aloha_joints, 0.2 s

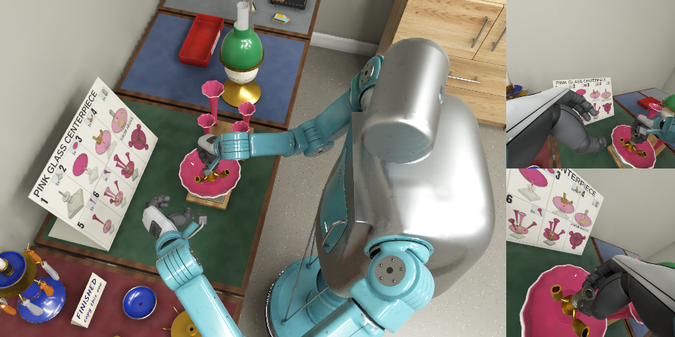R joints 23 6 -29 107 -23 -110 69, 463 -189 156, 4 2 -100, 63 -78 0, 21, tips 16 27 124, 24 62 126, 6 64 126. L joints 56 41 -48 104 81 -53 46, 496 60 346, -23 -73 -65, -96 29 0, 40, tips 15 -19 125, 24 -74 126, 6 -75 125. Torso joints 408. Base. Camera 307 537 1308, 2 -53 -85, -100 -9 4
[0.985, 0.716, -0.836, 1.811, 1.416, -0.927, 0.806, 0.42, 0.015, -0.019, 0.125, 0.024, -0.074, 0.126, 0.006, -0.075, 0.125, 0.397, 0.106, -0.502, 1.875, -0.403, -1.918, 1.204, 0.22, 0.016, 0.027, 0.124, 0.024, 0.062, 0.126, 0.006, 0.064, 0.126, 0.408, 0.000, 0.000, 0.000]

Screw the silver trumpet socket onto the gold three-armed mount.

[0.984, 0.717, -0.836, 1.813, 1.416, -0.927, 0.807, 0.42, 0.015, -0.019, 0.125, 0.024, -0.075, 0.126, 0.006, -0.075, 0.125, 0.403, 0.092, -0.506, 1.862, -0.419, -1.936, 1.214, 0.08, 0.016, 0.027, 0.124, 0.024, 0.061, 0.126, 0.006, 0.064, 0.126, 0.408, 0.000, 0.000, 0.000]
